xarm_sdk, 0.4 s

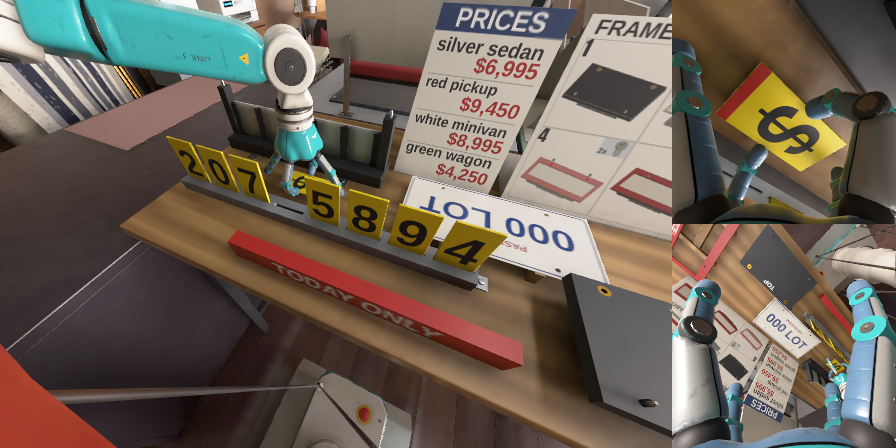R 329 -300 496, 0 0 -100, 0 100 0, 126, tips 0 -73 123, 72 0 123, 0 72 123, -72 0 123. L 455 242 18, 0 0 -100, 100 1 0, 50, tips 0 32 114, 88 0 115, 0 -31 114, -82 0 118. Base. Head 24 50. Camera 147 31 322, 59 26 -77, 41 -91 0
right.set_servo_cartesian([329.1, -299.6, 495.6, 180.0, -0.1, -180.0])
right.set_gripper_position(850)
right.move_thumb(0.0, -72.6, 123.2)
right.move_index(72.4, 0.0, 123.3)
right.move_middle(0.0, 72.4, 123.3)
right.move_ring(-72.4, 0.0, 123.3)
left.set_servo_cartesian([454.6, 242.0, 18.2, -179.7, -0.2, 90.6])
left.set_gripper_position(336)
left.move_thumb(0.0, 32.1, 114.0)
left.move_index(88.2, 0.0, 115.3)
left.move_middle(0.0, -31.2, 114.4)
left.move_ring(-81.8, 0.0, 118.4)
base.move(0.0, 0.0, 0.0)
head.move(24.0, 50.0)

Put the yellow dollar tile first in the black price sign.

right.set_servo_cartesian([328.9, -299.7, 495.6, 180.0, 0.0, -180.0])
left.set_servo_cartesian([454.4, 242.4, 47.2, -179.7, -0.3, 90.7])
left.set_gripper_position(233)
left.move_thumb(0.0, 27.7, 112.0)
left.move_index(82.3, 0.0, 119.4)
left.move_middle(0.0, -25.3, 111.7)
left.move_ring(-75.6, 0.0, 121.6)
base.move(0.1, 0.0, 0.0)
